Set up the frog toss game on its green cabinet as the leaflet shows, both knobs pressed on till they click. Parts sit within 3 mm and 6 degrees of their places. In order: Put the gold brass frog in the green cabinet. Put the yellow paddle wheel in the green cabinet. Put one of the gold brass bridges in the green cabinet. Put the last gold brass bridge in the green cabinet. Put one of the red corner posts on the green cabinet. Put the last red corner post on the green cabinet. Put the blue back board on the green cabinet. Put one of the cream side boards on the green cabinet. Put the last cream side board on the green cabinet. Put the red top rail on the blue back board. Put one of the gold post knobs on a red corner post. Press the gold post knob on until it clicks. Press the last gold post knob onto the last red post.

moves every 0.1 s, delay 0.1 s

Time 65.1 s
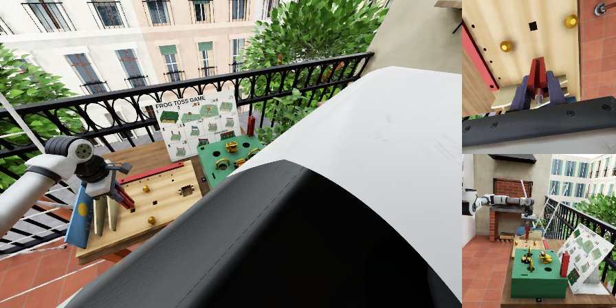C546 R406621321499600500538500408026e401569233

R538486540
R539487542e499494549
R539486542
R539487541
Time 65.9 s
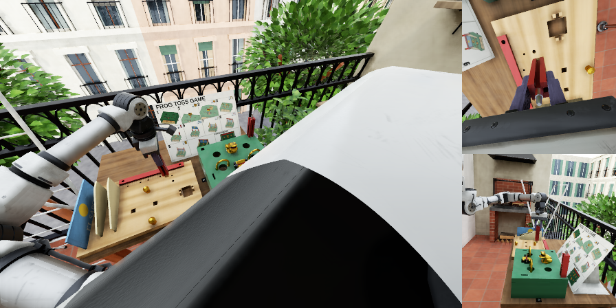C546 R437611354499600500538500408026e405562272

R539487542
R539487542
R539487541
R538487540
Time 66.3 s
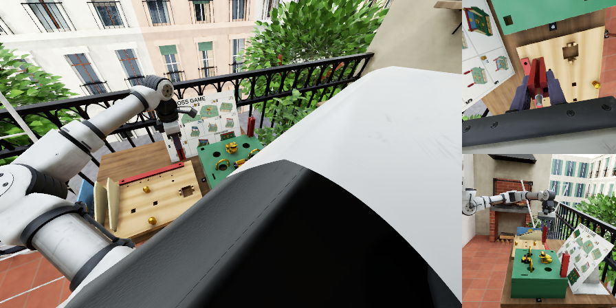C546 R452606371499600500538500408026e415558292

R535488537
R531492533
R521502523
R512511513
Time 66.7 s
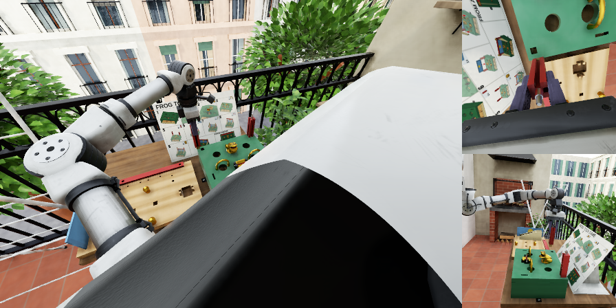C546 R466601385499600500538501408026e426557306

R504510505
R501504501
hold
hold
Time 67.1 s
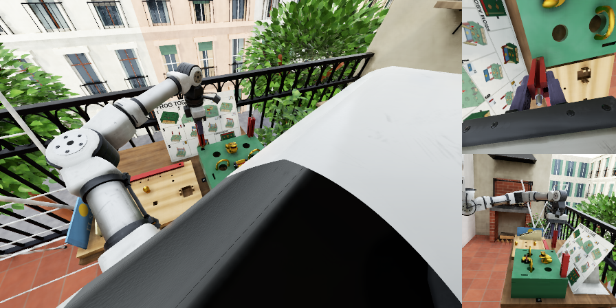C546 R468605387499600501538501408026e426558307

hold
R499505499
R498510498500499499500
R498513498
R499513499
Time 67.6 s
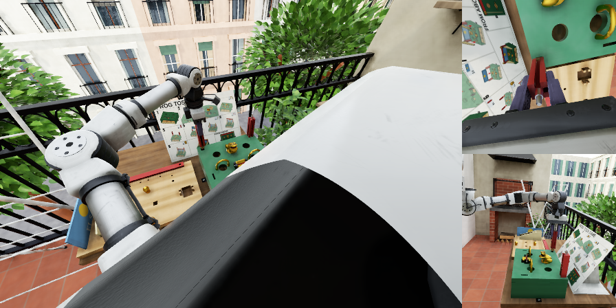C546 R467607387500600501539501408026e425560306

R500514500
R500514500
R500509500
R500504500
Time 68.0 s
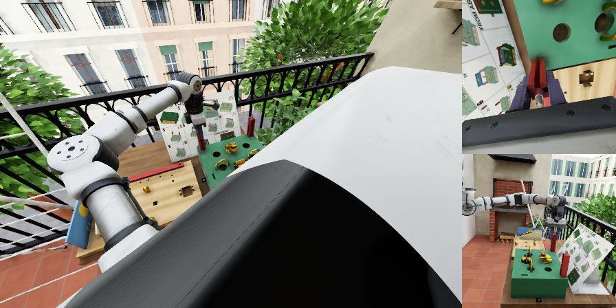C546 R467612387500600501539501408026e425562306

hold
hold
R500503500500500500520
hold
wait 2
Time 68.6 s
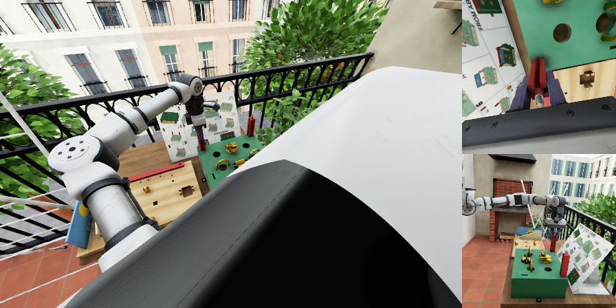C546 R467613387499600501539501408030e425562306

hold
hold
hold
hold
R499489500
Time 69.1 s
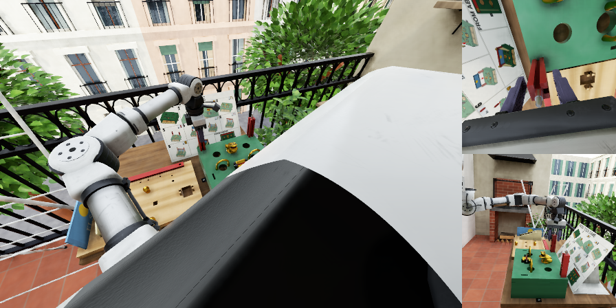C546 R467613387500600501539501408046e424562306

R499477500
R500464500
R499460498
R492466495499497500500
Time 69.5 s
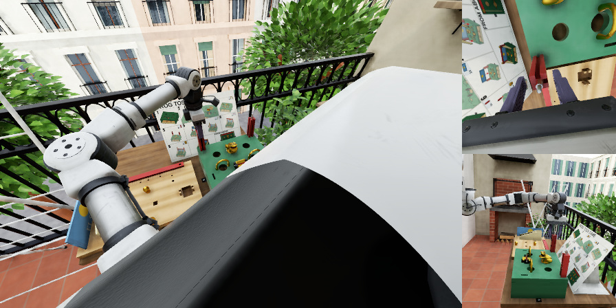C546 R467603387500600501539501408046e426556306

R483477490499493500500
R471492483500488500500
R461501476500484500497e475503470
R455506473500481500500
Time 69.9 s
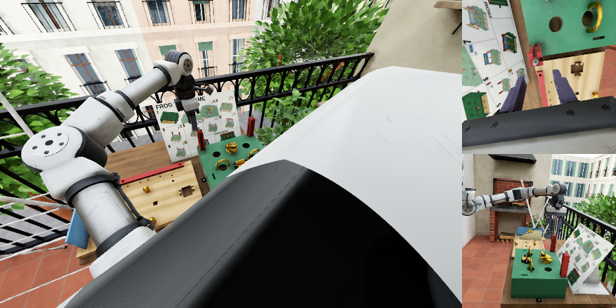C546 R459595381500600501549501413046e420554298

R453506472500481500500
R453506472500481500500
R454506471499481500500
R454507472499480500500
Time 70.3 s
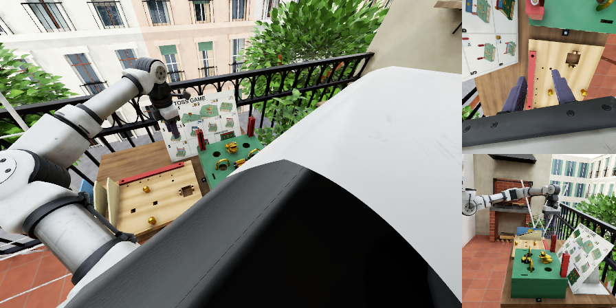C546 R440598370500600501571501429043e410555283

R453507472499480500496
R453507472500480500500
R454506472500481500500
R454507472500481500500
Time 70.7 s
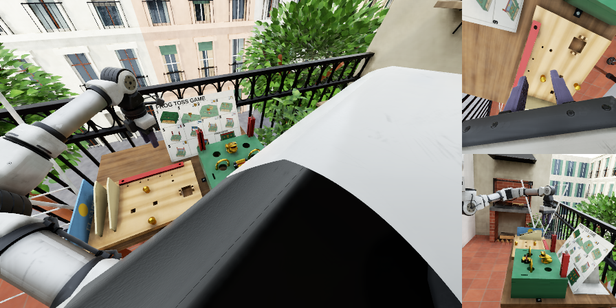C546 R421600359500600500588500452039e405556268

R453507472499480501500
R453507472499480501500
R453506472500481500496
R453506472500481500500
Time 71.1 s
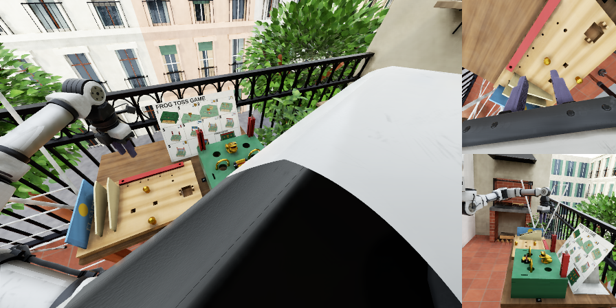C546 R403603347499600500597501477039e402557256

R453507472500480500495
R454507472500480500500
R454507472500481500500
R454506472499481501500
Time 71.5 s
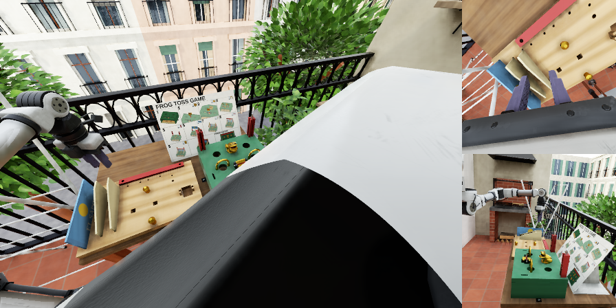C546 R384606336500600500600500504034e401558246

R454507472499481501500
R456508474500482500500
R461510477500484500497
R474515484500489500500
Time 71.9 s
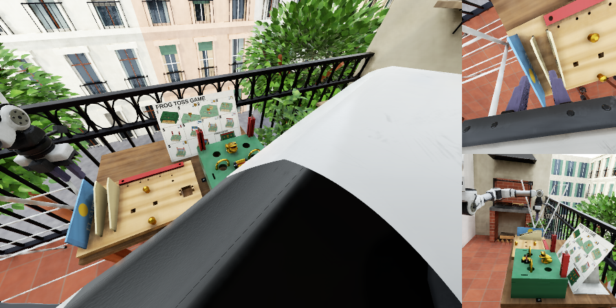C546 R365608325500600500595500530034e401560242

R486518491500494501500
R495513497500497501500
hold
hold
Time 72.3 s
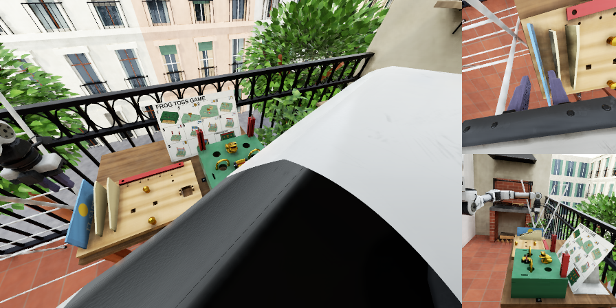C546 R360614322499600499592501538031e401562241

hold
R500500500
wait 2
R500509500
R500520500
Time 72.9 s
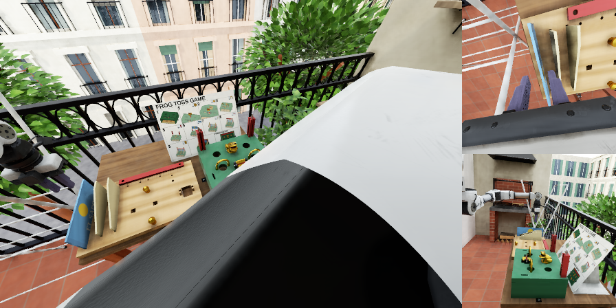C546 R360615322499600499592501538031e401562241

R501534500
R501540500500500499500e497524500
R501541500
R500536500
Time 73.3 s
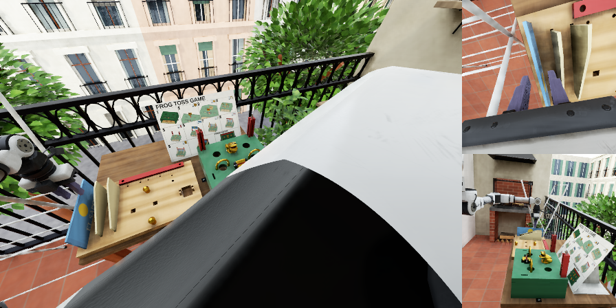C546 R360630322500600499592500538031e400571240

R500527500
R500520500
R500510500
R500504500
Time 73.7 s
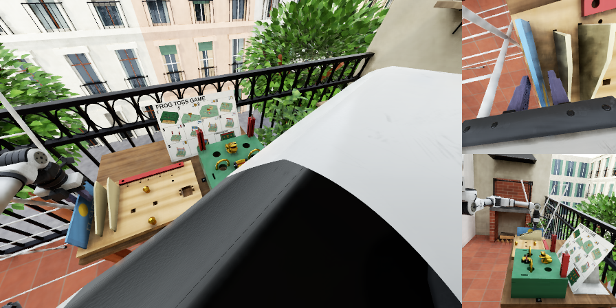C546 R360639322500600499592500538031e400575240

R500500500
R500500500500500500469
hold
hold
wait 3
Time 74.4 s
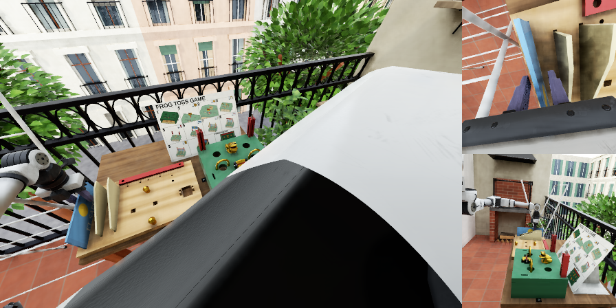C546 R360639322500600499592500538024e400575240

hold
hold
hold
hold
R500489500
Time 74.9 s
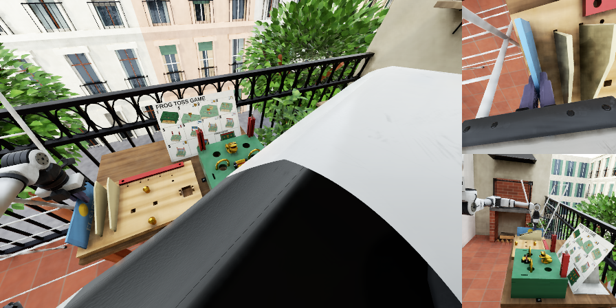C546 R360639321500600499592500538005e400575240

R500477500
R500463501
R500454501500501500500
R503447503500502501500
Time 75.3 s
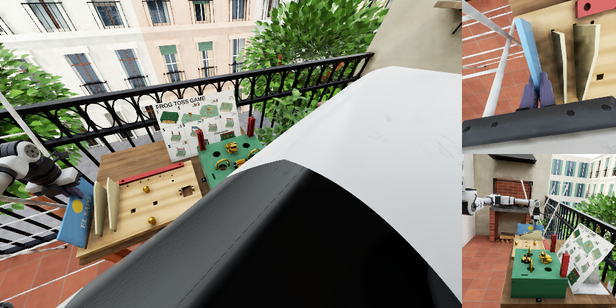C546 R360626322500600499593500538005e400569240

R508444504500503501500
R518447509500505501500
R526452514501508502500
R536461519501511503500
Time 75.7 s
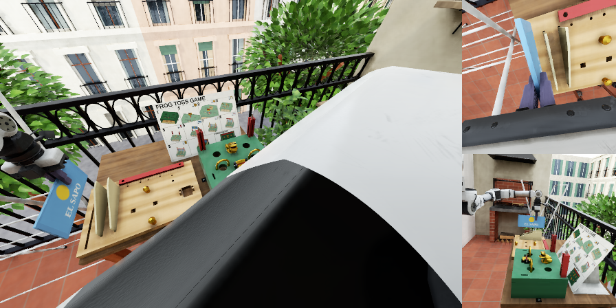C546 R367605325498600500595502531005e402558241

R543470521501513504500
R548479524501514504500
R550484525502515504500
R551486526502515504500
